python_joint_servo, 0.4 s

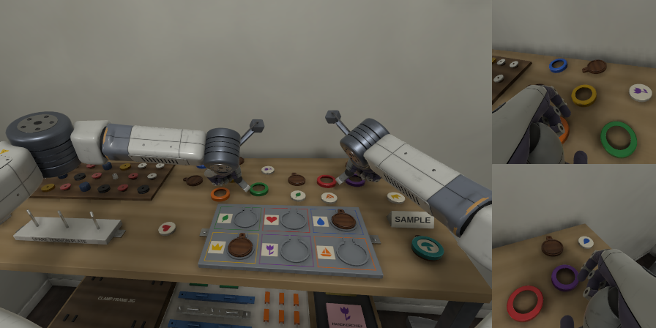R joints 85 50 -82 85 52 -66 93, 719 -314 49, 29 30 -91, 72 -69 0, 33, tips 16 13 109, 15 79 110, 6 43 74, -10 41 66, -22 40 59. L joints 99 9 -101 85 57 -89 138, 645 -20 47, 31 -25 -92, -63 -78 0, 32, tips 16 -14 109, 15 -80 110, 6 -43 74, -10 -40 66, -21 -39 59. Torso joints 569. Base. Camera 80 -226 458, 82 26 -51, 26 -96 -7
right.servo_j([1.479, 0.877, -1.429, 1.480, 0.904, -1.154, 1.621])
right.gripper.move(0.033)
right.move_thumb(0.016, 0.013, 0.109)
right.move_index(0.015, 0.079, 0.110)
right.move_middle(0.006, 0.043, 0.074)
right.move_ring(-0.010, 0.041, 0.066)
right.move_little(-0.022, 0.040, 0.059)
left.servo_j([1.722, 0.149, -1.763, 1.480, 1.000, -1.554, 2.402])
left.gripper.move(0.032)
left.move_thumb(0.016, -0.014, 0.109)
left.move_index(0.015, -0.080, 0.110)
left.move_middle(0.006, -0.043, 0.074)
left.move_ring(-0.010, -0.040, 0.066)
left.move_little(-0.021, -0.039, 0.059)
torso.move(0.569)
base.move(0.000, 0.000, 0.000)

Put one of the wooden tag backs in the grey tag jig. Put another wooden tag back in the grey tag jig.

right.servo_j([1.494, 0.688, -1.414, 1.120, 0.919, -1.096, 1.506])
right.move_thumb(0.016, 0.014, 0.109)
right.move_index(0.015, 0.079, 0.109)
right.move_ring(-0.010, 0.040, 0.066)
right.move_little(-0.022, 0.039, 0.059)
left.servo_j([1.676, 0.137, -1.764, 1.186, 0.943, -1.361, 2.262])
left.move_thumb(0.015, -0.014, 0.109)
left.move_middle(0.006, -0.044, 0.073)
left.move_ring(-0.010, -0.040, 0.065)
